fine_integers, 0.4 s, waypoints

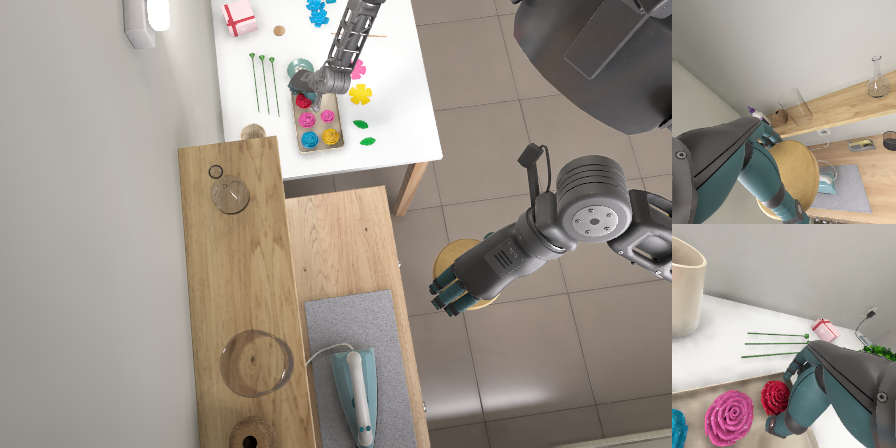R 277 -568 33, 0 1 -100, 18 -98 -1, 38, tips 15 10 125, 15 83 125, 6 44 74, -10 40 66. L 520 110 779, -1 0 -100, -99 13 1, 94, tips 15 10 124, 21 -98 125, 4 -100 125, -12 -95 122. Base. Camera 740 79 1536, -17 -19 -97, -73 68 0
27706,-56752,3268,-31236,-2787,12,3843,1532,1016,12460,1542,8329,12525,608,4390,7411,-978,3990,6601,51967,11011,77914,20610,-23608,-89,9393,1500,973,12371,2098,-9844,12466,409,-9997,12514,-1232,-9503,12183,0,0,0

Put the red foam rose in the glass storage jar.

27692,-56737,2307,-31262,-2766,-2,3846,1536,1000,12459,1545,8346,12526,609,4389,7487,-977,3990,6610,51964,10994,77933,20607,-23609,-87,7896,1586,-4157,12376,2015,-6563,12408,564,-8107,12414,-1148,-8824,12243,3,3,-1
